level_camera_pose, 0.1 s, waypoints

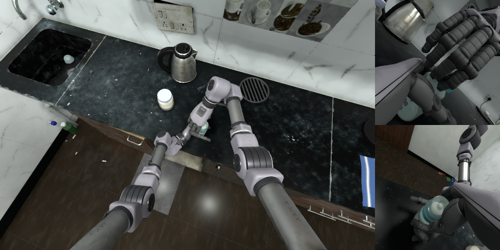R 66 744 286, -1 100 1, -63 0 -78, 40, tips 14 21 124, 23 79 126, 5 73 125, -13 70 122, -33 70 110. L 108 785 292, 100 6 -1, -1 6 -100, 49, tips 18 19 121, 20 -44 120, 5 -45 108, -10 -41 110, -34 -75 110. Base. Camera 844, 0 93 36, 100 0 0
R516686321499600501437500422040t500500500i500500500m500500500r500500500l500500500 L527696323600506499499506400049t500500500i500500500m500500500r500500500l500500500 B500500500

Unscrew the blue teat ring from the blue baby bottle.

R517686321499600501437500422044t500498499i500503500m500502500r500502500l500502500 L526696323600506499499507400035t497493503i499507496m500506494r501505495
